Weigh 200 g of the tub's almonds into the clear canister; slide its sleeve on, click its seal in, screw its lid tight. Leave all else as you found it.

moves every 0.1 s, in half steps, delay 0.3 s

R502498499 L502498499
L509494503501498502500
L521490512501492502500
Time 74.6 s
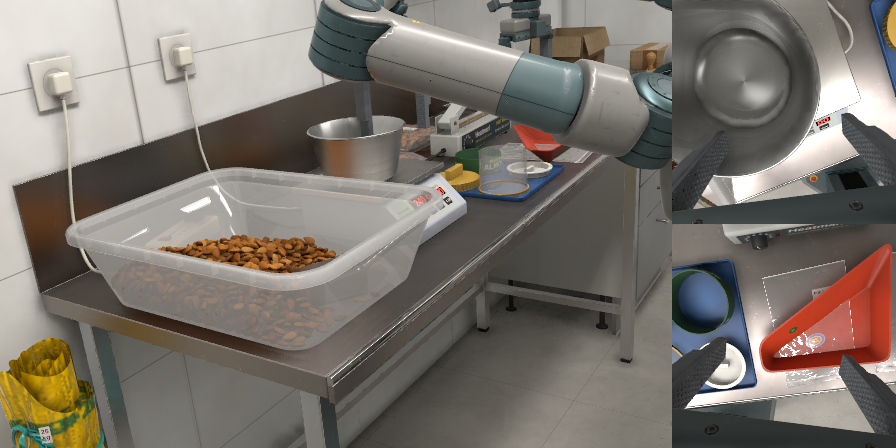C519 R608586702500600500579500561128e691531688 L522579599500600500579500561128e505525517

L545480530502484503500
L570468549505474507500
L592460566504466509500e535442583
L606456575505460511500e546432595
L611464579507458510500e553432602
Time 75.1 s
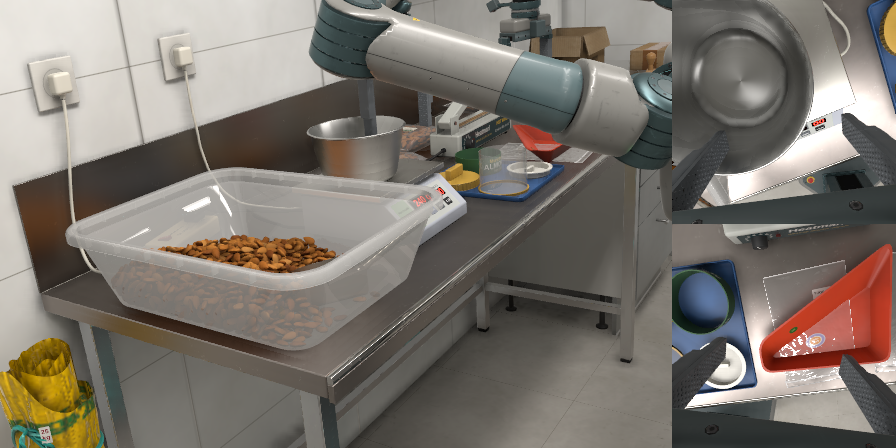C519 R607586702500600500579500561128e691531688 L524579600500600500578500563128e505523519

L611478579507458510493e557440604
L607502574506460508500e557452604
L602524570506462508500e558464606
L598548568506464508500e556478605
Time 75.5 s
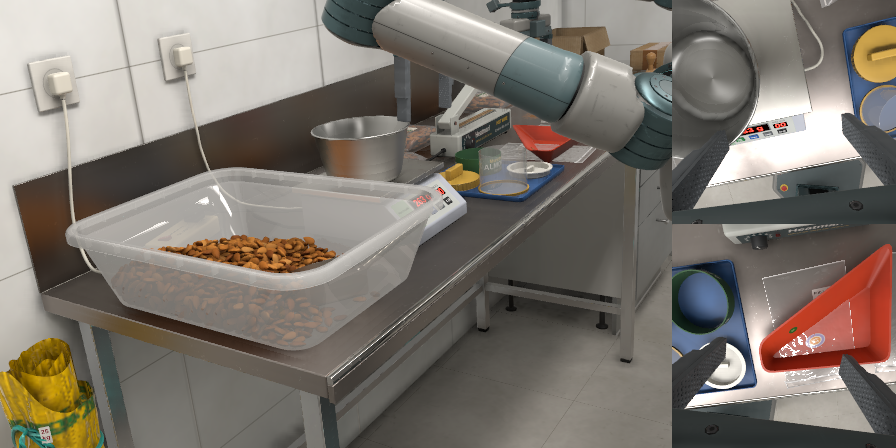C519 R608586702500600500579500561128e691531688 L539572612493600502563502578128e512513532

L594568566507464507500e555492608
L593584564507464507500e556504612
L590594564507466507500e560512614
L586594557506468508500
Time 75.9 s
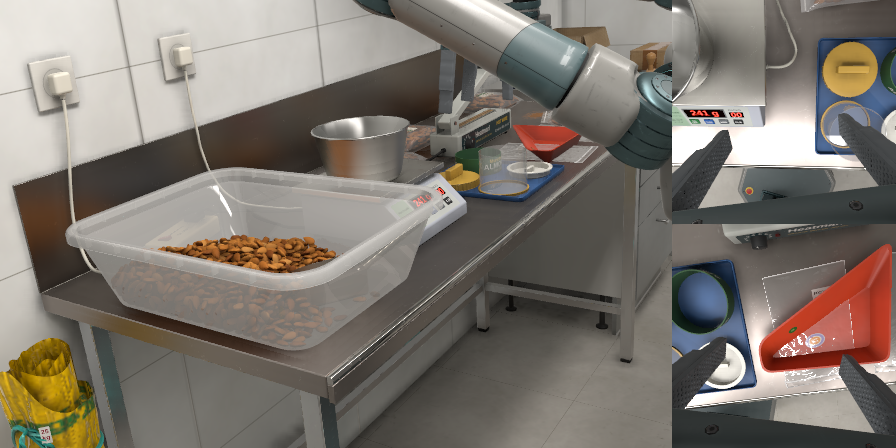C519 R608586702500600500579500561128e691531688 L556574624488599503544503590121e521506548

L578586553506470508500
L563570542505476507500
L546550531505482504500
L529530517
